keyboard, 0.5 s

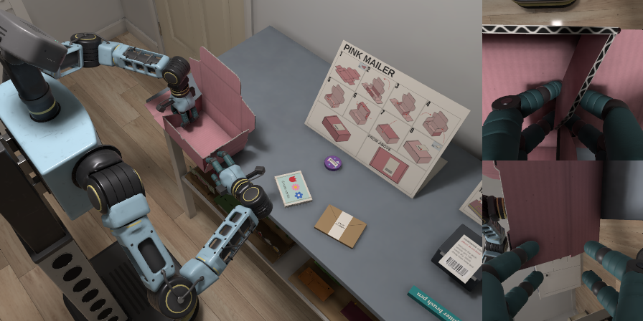R -112 1084 799, -50 36 79, 19 93 -30, 45, tips 19 -31 131, 19 30 131, -19 30 131, -19 -30 131. L -232 1163 1053, 0 100 0, -62 0 78, 0, tips 17 6 130, 19 -7 130, -19 -8 130, -19 6 130. Base. Camera 1981, -3 80 60, 100 4 0

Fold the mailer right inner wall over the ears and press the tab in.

R> d4 r3 w32 q13 z8 thumb -1 0 1
